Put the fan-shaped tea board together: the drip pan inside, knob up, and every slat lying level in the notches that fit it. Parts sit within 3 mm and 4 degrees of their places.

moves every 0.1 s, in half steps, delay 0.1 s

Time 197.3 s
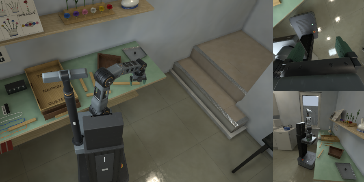C550 R537818537500600499598500522094e478746481

hold
R500496500
R500484500e500484500
R500468500e500466500
R500456500e500458500
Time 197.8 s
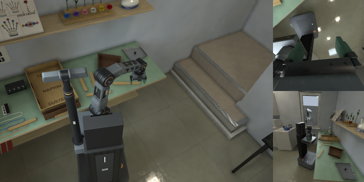C550 R537815537500600499598500522094e478744481

R500448500e499458498
R500450500e499458498
R500460500e500460500
R500462500e500462500
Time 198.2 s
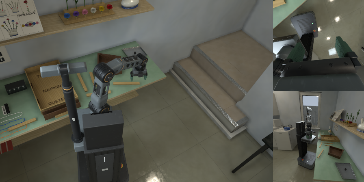C550 R537803537500600499598500522094e477733480

R500462500e500462500
R500462500e500462500
R500464500e501462502
R500466500e501460502
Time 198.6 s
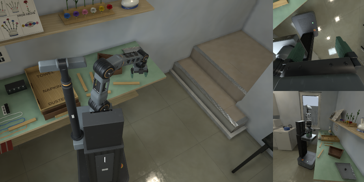C550 R537796537500600499598500522094e477726480

R500476500e504462503
hold
hold
hold
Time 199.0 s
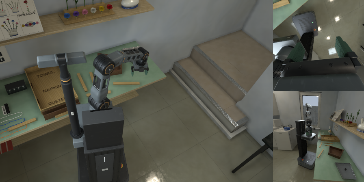C550 R537792537500600499598500522094e478719481

hold
hold
hold
B500500496
B499500489
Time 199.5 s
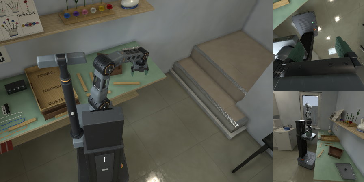C550 R537792537500600499598500521094e478719481

B498500481
B497500473
B496500466
B496500460
